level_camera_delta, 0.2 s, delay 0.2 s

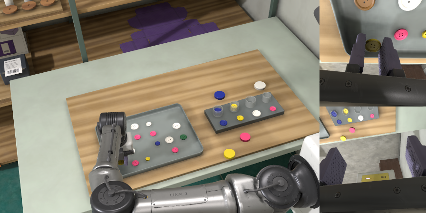R 342 664 1154, 0 100 0, 95 0 32, 94. L -185 1069 822, 0 100 0, 99 0 15, 24. Base. Camera 1949, -4 71 70, 100 5 0

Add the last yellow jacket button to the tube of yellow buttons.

R500500500 L573467544500496500477 B500500500
